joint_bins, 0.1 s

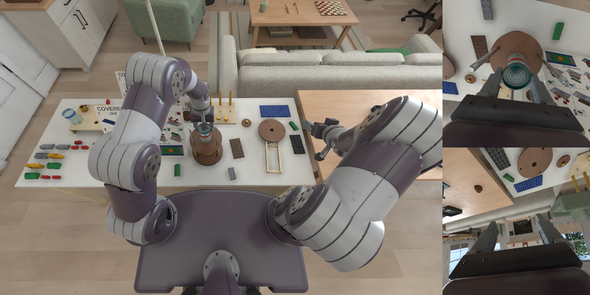R joints 42 -16 70 99 125 30 -151, 419 -390 1038, 75 -12 -65, 17 99 1, 80. L joints -16 29 31 85 0 36 15, 462 75 959, 0 0 -100, 1 100 0, 57. Torso joints 772. Base. Head 0 62. Camera 6 -1 1628, 47 0 -88, 0 -100 0

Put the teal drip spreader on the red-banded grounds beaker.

128 128 128 128 128 128 128 217 128 129 129 128 128 127 128 139 128 128 128 128 128 128
